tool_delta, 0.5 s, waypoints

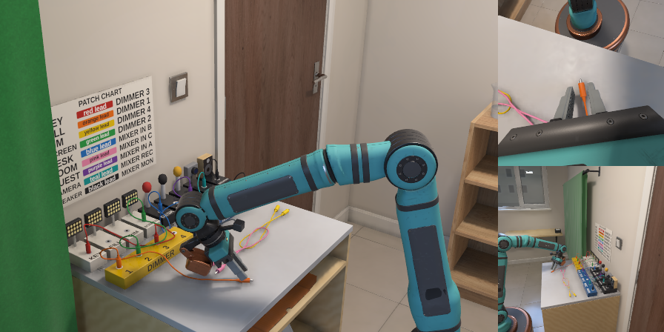R -3 916 1328, 58 82 0, 0 0 -100, 26. Camera 949, 1 41 91, 100 -2 0

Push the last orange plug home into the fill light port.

R489499514500500500500
